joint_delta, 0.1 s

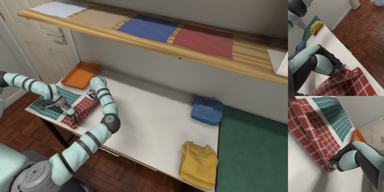R joints 96 43 -70 73 124 -75 -24, 624 -51 867, 13 -13 -98, 3 99 -13, 0, tips 13 32 105, 18 40 105, 3 40 106. L joints 100 48 -75 114 111 -58 11, 426 -38 889, -1 0 -100, 1 100 0, 0, tips 11 -34 104, 18 -41 105, 3 -42 106. Torso joints 144. Base. Camera 119 -574 1641, 64 22 -74, 37 -93 5

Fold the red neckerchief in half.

R490510502509497503494500t507540475i495473482m502486490 L498480494489482506508500t508464476i496527483m503514491 B500500500
